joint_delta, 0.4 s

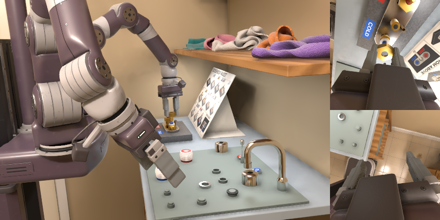R joints 68 3 20 125 50 46 -134, 276 -393 187, 50 23 -83, 43 -90 1, 94. L joints 32 19 32 88 1 41 74, 400 398 113, 0 -1 -100, 96 29 0, 35. Torso joints 711. Base. Camera 230 -970 423, 10 97 -21, 99 -12 -6

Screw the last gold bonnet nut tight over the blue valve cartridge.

L481511512500454473554488 B500500500
